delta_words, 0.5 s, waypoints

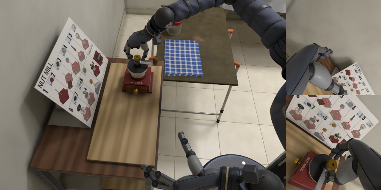R -29 710 747, 1 100 1, -99 1 11, 36, tips 15 21 124, 24 72 126, 7 73 125, -10 40 66, -22 39 60. L 48 538 234, -60 9 80, 75 -29 59, 96, tips 15 12 123, 21 -106 124, 4 -106 125, -13 -107 122, -28 -104 102. Base. Camera 900, -1 80 61, 100 1 0

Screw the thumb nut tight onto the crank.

R down 1 away 2 tipnear 1 ccw 45 close 1t499500500i500500500m500500500r500500500l500500500 L right 0
